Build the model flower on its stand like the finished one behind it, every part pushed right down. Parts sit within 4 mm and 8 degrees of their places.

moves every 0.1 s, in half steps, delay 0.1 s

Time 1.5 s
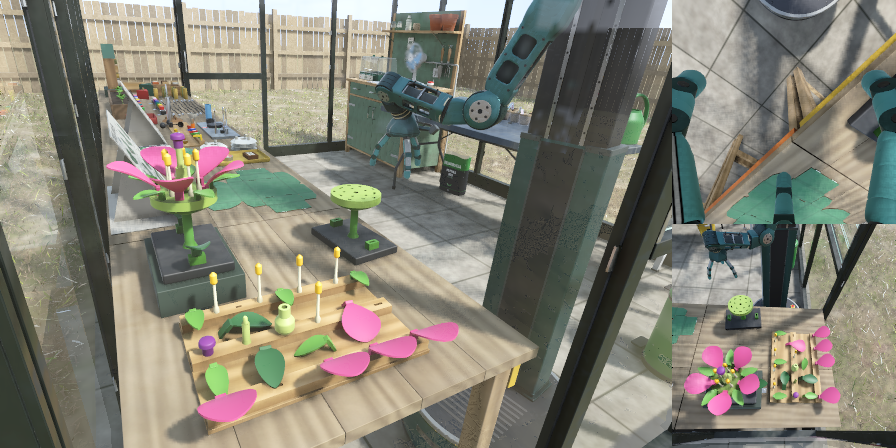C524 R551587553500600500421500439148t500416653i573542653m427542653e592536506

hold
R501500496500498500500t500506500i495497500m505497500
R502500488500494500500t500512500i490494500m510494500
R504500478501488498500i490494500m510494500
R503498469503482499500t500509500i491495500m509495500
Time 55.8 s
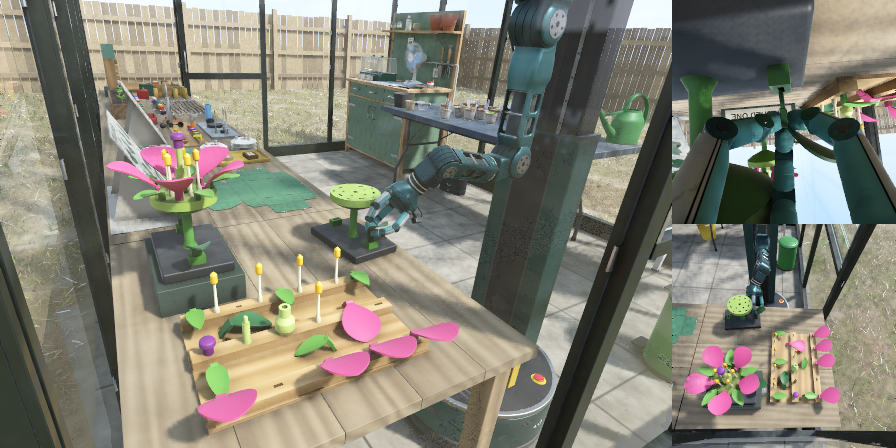C524 R526609482432558455516452414002t500491650i509505651m493504651e623573528

Rt502514492i481482484m512498495
Rt502514492i481482484m511498495
R500514500t502514492i481482484m511498495
R499510502502500494500t502514492i481482484m511498495
R501508503501500498500t502514492i481482484m511498495
R505508504495500509500t502514492i481482484m511498495
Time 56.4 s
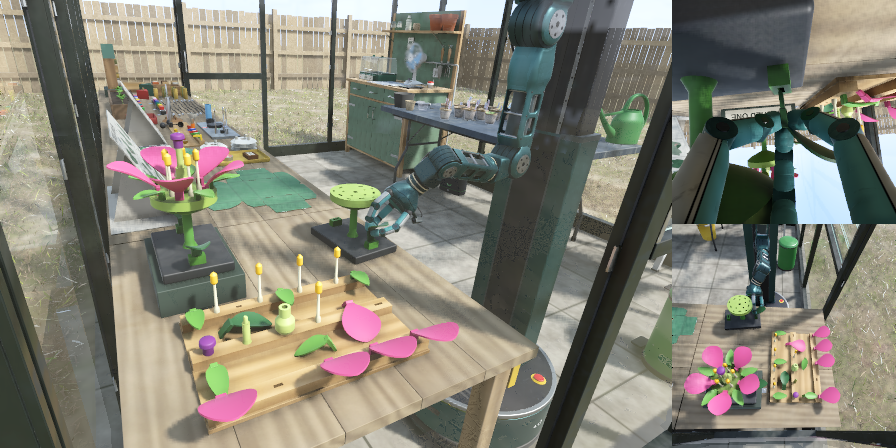C524 R526609482432558455516452414002t500491650i509505651m493504651e623573528

R508508507488500517500t502514492i481482483m511498495
R512508509483500524500t502514492i481482483m511498495
R508506507484500522500t502514491i481482483m511498495
R500504500t502515491i481481483m510499495
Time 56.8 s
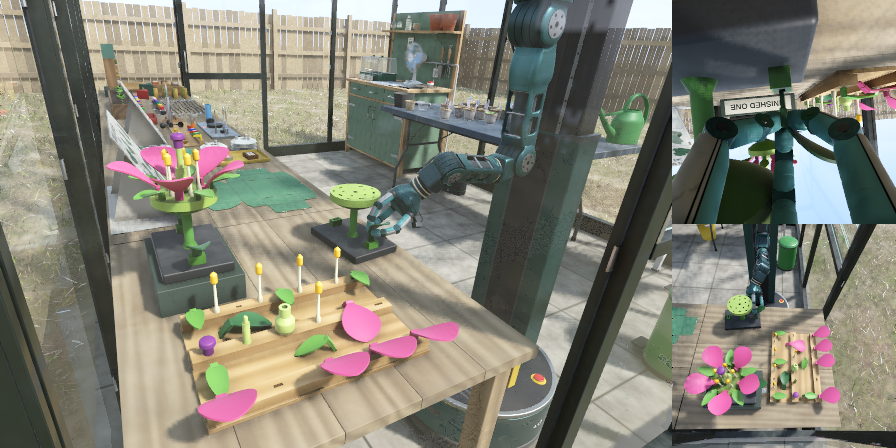C524 R527609483426547451521448418002t500491651i509505651m493504651e629572531

R493500495497500503500t502514492i483482485m509500497
R494498494t501510494i486485488m506501498
R497496497501500498500t501510495i486485489m505501499
R505492498506500496500t501510495i486485489m505501498
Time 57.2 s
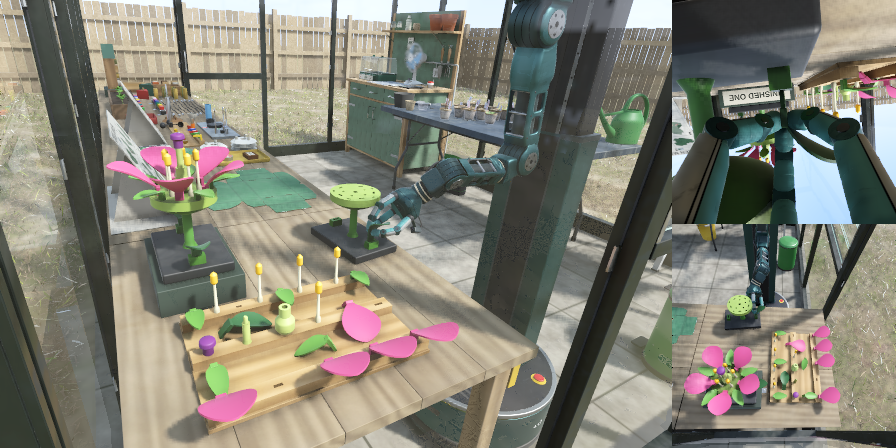C524 R526609483424541449524445420002t500491651i509505651m493504651e631572532

R507490498506502494500t501510495i484484487m505501498
R504494499t501510494i483484486m506501498
Rt501510494i483484486m506501498
Rt501510494i484484486m506501498
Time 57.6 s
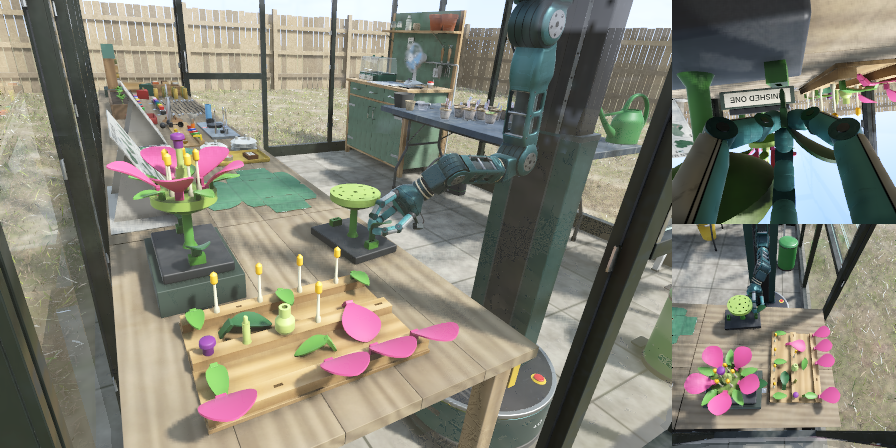C524 R527608483425545451522447418003t500490651i509505652m492504651e630572532

Rt501510495i484484487m506501499
R501502503499500502500t501510494i484484487m506501498
R502506507494498506500t501510494i484484487m506501498
R504508508490498509500t501511494i484484487m505501498
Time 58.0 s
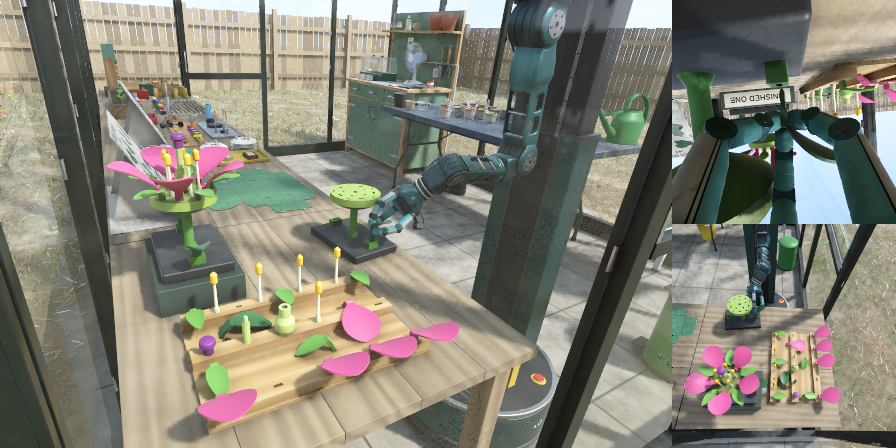C524 R527608483425545451522447418003t500490651i509505651m492504651e630572532

R504508506t501511494i484484487m505501498
R505506504t501510494i484484487m505501498
R507504505t501510494i484484487m505501498
R507502505503500497500t501510494i484484487m506501498
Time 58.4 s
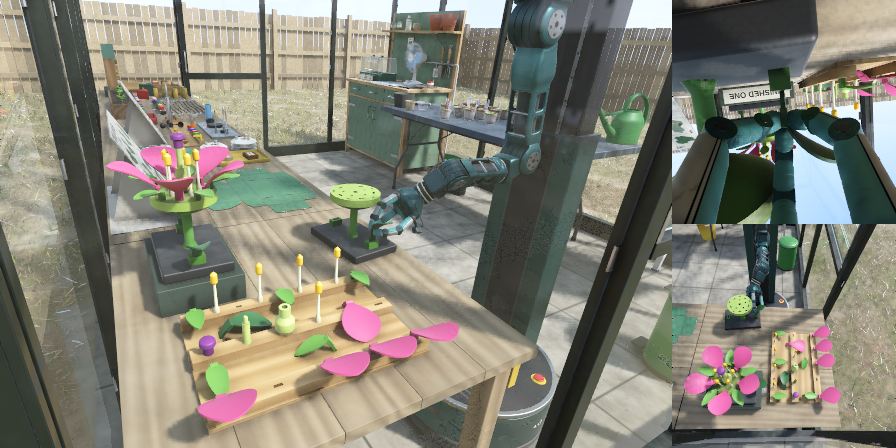C524 R528609484424539449525445421003t500490651i509505651m492504651e633572534

R501502503512500485500t501511494i483484486m507500498
R494502498517500476500t501513493i481482484m509499496
R493504495518500473500t502514492i480482483m511498495
R495506496514500478500t502515491i480482483m512497494
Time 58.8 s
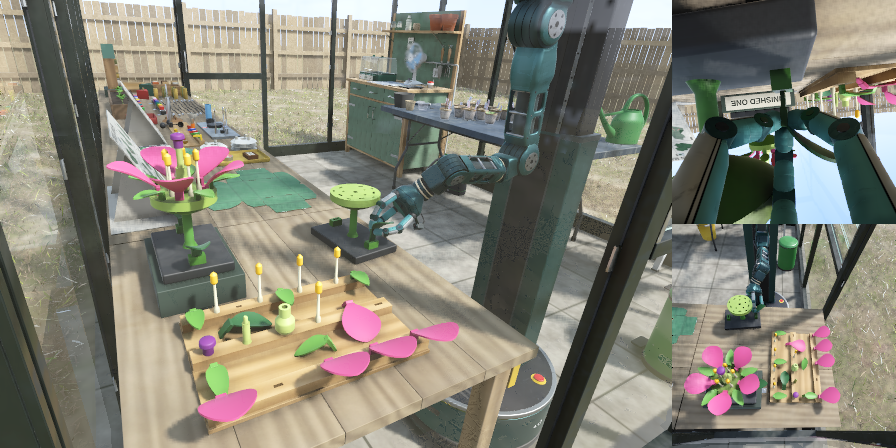C524 R528609484426546451522447418003t500490651i509505651m492505651e630572532

R499508497t502515491i481482483m512498494
R500510500501500496500t502515491i481482484m512498495
Rt502515491i481482484m511498495
Rt502515491i481482484m511498495
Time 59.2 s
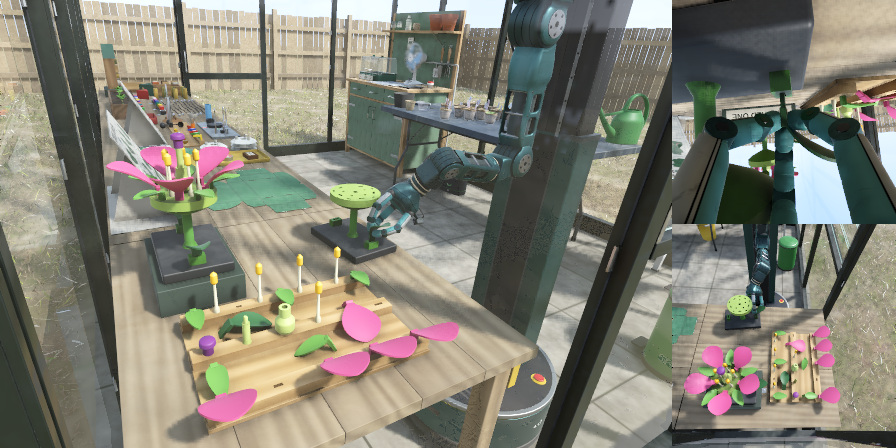C524 R527610483432557454517451414002t500491651i509505651m493504650e625573529

Rt502515491i481482484m511498495
Rt502515491i481482484m511498495
Rt502515491i481482484m511498495
R503512503t502515491i481482483m511498495
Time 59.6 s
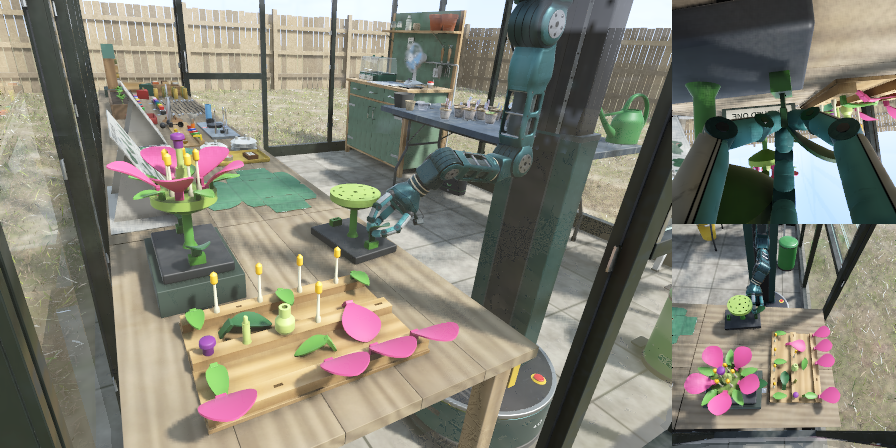C524 R527610483431557454517451414002t500491651i509505651m492504651e625573529

Rt502515491i481482483m511498495
R501512503t502515491i481482483m511498495
Rt502515492i481482484m511498496
Rt502515492i481482484m511498496
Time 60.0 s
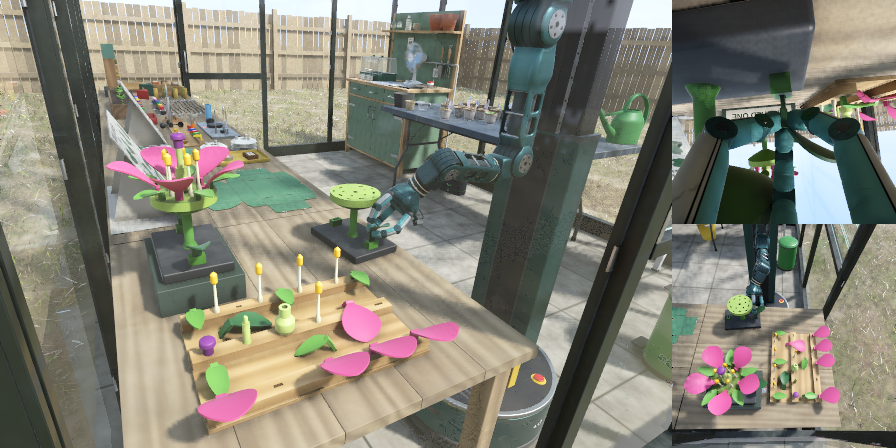C524 R527610483431556454517451415002t500491650i509505651m492504651e625573529

R503510503t502514492i481481484m511498496
R503508503t502514492i481481484m511498495
R503502503502500494500t502514492i481481484m511498495
R505498504501500498500t502515491i481481484m511499495
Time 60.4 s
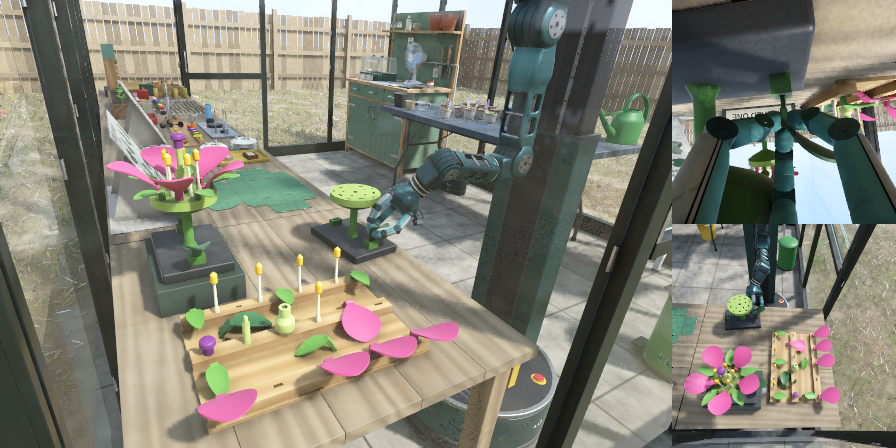C524 R527610483432557454517451414002t500491651i509505651m492504651e625573529

R508498507495500509500t502515491i481481483m511499495
R512498509487500519500t502515491i481481483m510499496
R513500511482500525500t502515491i481481483m510499496
R512498509483500524500t502515491i481481483m510499496
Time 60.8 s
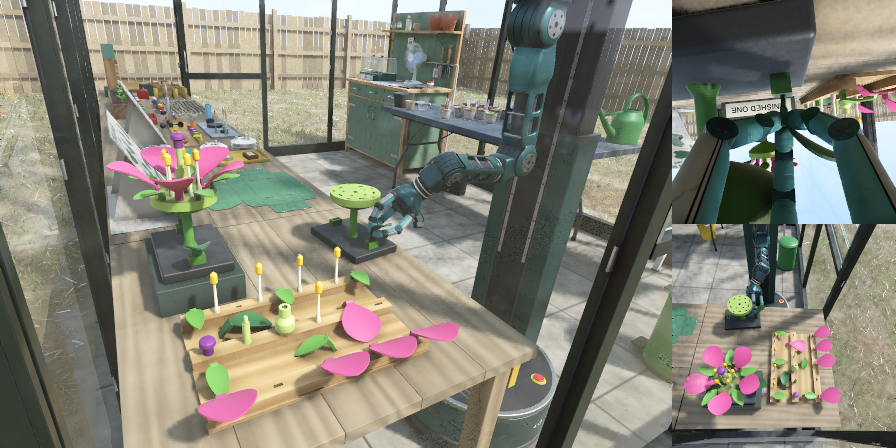C524 R528610484427548451521448417002t500491651i509505652m493504651e629573531

R504496501t502515491i481481483m510499496
R495494496t502515491i481481483m510499496
R495492496499500502500t502515491i481481483m509500496
R497490497500500500500t502515491i481481483m509500496
